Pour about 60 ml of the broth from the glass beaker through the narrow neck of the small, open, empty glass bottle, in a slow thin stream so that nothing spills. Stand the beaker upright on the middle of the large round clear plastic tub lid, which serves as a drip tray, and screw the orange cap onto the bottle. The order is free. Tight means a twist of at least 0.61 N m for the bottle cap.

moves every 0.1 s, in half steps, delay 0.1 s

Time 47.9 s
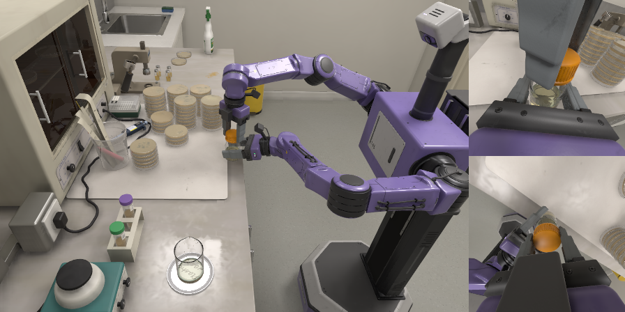C539 R504665477500600500441500581051e578618517 L497678479406526523523500597059e575645389

R498500498500598502500
R498500498500562502500
R498502500500532502500
hold
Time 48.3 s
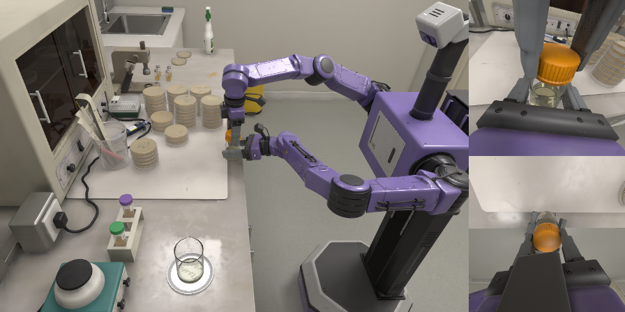C539 R504665477500600500482500598051e578618516 L497678479406526523523499597059e575645389

hold
R498500500
R498500500500500502519
hold
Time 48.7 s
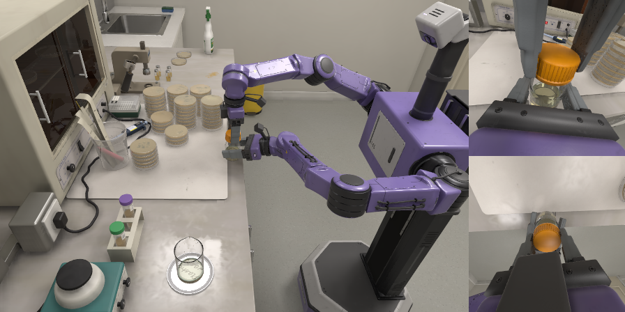C539 R504665477500600500483500599051e578618516 L497678479406526523523500597059e575645389

hold
hold
R500498500500494500500
R502500500500472500500
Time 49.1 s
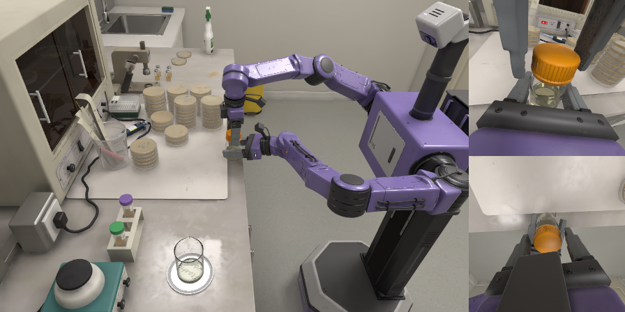C539 R504665477500600500484500599070e578618517 L498678479406526523523500597059e575645389

R502500500500444500500
R502500500500412500500
R500498500500392500500
R500500498500380500500
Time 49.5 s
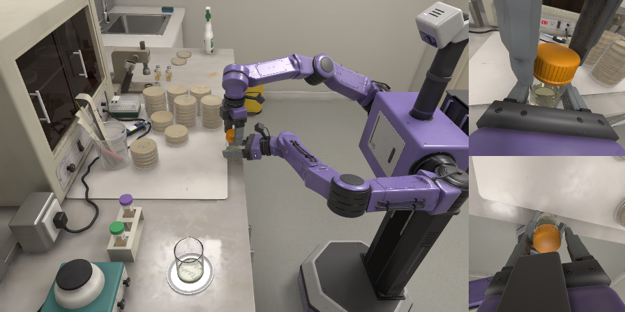C539 R504665478500600500451500587070e578618517 L498678479406526523523500597059e575645389

R500500498500376500500
R500500500500374500500
R502500500500374500500
R502498500500374500500
